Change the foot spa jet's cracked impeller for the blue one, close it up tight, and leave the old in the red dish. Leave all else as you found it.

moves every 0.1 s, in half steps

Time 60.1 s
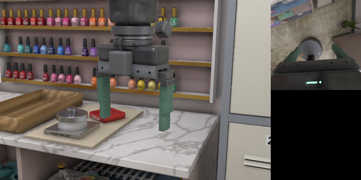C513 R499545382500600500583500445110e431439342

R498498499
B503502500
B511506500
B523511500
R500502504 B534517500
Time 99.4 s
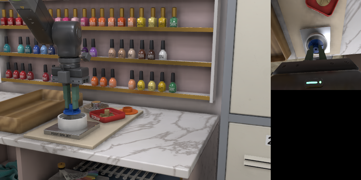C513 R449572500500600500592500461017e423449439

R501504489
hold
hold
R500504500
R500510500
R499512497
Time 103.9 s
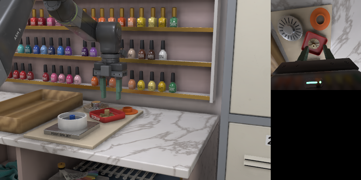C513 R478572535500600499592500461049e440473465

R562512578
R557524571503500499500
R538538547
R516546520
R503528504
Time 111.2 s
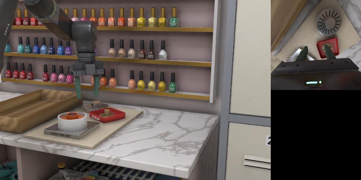C513 R457572539500600499584500554055e427466462

R519502602502414501500
R520510596502418501500
R515524572503438499500
R508534543503462499500
R504522518502482501500
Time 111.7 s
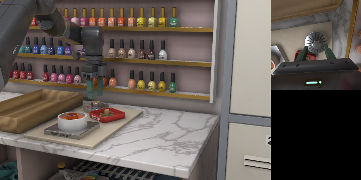C513 R461578559500600500542501591055e430486477

R503506504502494501500
hold
hold
R499514497
R499528497
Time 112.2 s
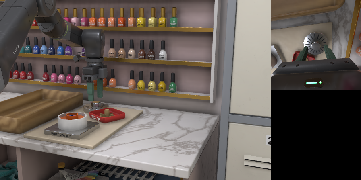C513 R461580559500600500541500591055e430488478

R502534497
R502526497
R502516497
hold
hold
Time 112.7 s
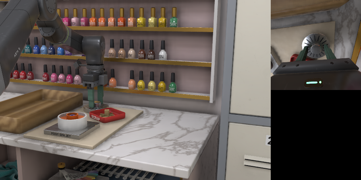C513 R461585559500600500541500591055e431490479

R501496498500500500460
R499498497500500500460
R499498497500500500460
R501498498501500498460
R501498498501500498463
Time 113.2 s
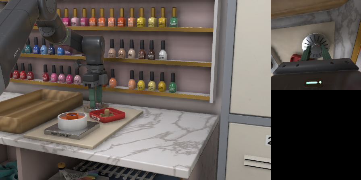C513 R461585559500600500541500591036e431490479

R499496497500500500500
hold
R501498498
hold
hold
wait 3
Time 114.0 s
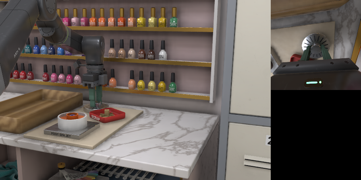C513 R461585559500600500541500591036e431490479

R499472497
R499446493
R497430477500498500500
R493428459500492500500
R489440434500472500500
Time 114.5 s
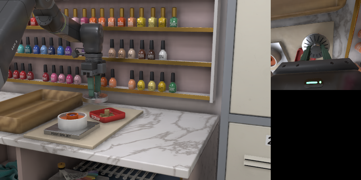C513 R460574557500600500540500592036e429481473

R485458416500448500500
R484478406500432500500
R483492403497424501500
R483498403497422501500
R481498402500422500500
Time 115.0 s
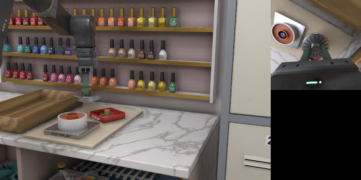C513 R455567531500600500477500597036e426461456

R482498401500420500500
R482498401500420500500
R483502403500420500500
R483506408500424500500
R487518433498444499500
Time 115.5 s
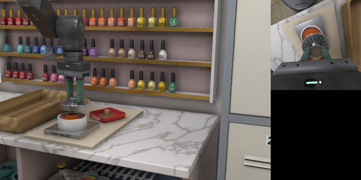C513 R450568504500600501417500555036e423449439

R492528461498468499500
R498526483499486502500
R499516493
R501510498
R500508500
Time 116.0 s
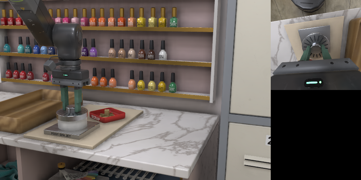C513 R449573500500600500409500542036e423449440

R499506497
R499504497
hold
hold
R499504497500546500500
R499504497500592500500
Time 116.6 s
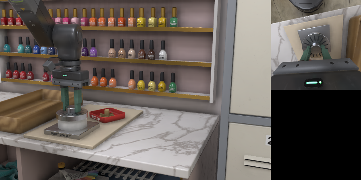C513 R449574500500600500416500554036e423449440

R499504497500608500500
R499504497500608500500
R499504497500610500500
R499504497500610500500
R499504497500610500500
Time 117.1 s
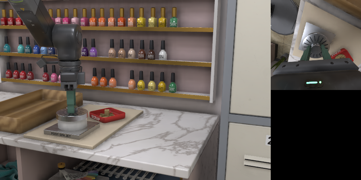C513 R449574500500600500501500600036e423449440

R499504497500610500500
R499504497500610500500
R499504497500610500500
R499504497500610500500
R499504497500610500500
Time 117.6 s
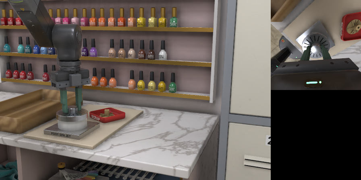C513 R449574500500600500586500551036e423449440

R500504496500610500500
R500504496500610500500
R499504497500610500500
R499504497500610500500
R499502497500610500500
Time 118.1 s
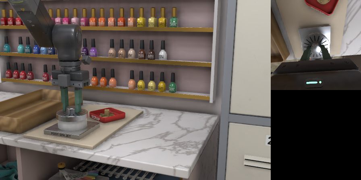C513 R450574500500600500588500452036e423449440

R499502497500610500500
R499502497500610500500
R499502497500610500500
R499500497500610500500
R499500497500610500500
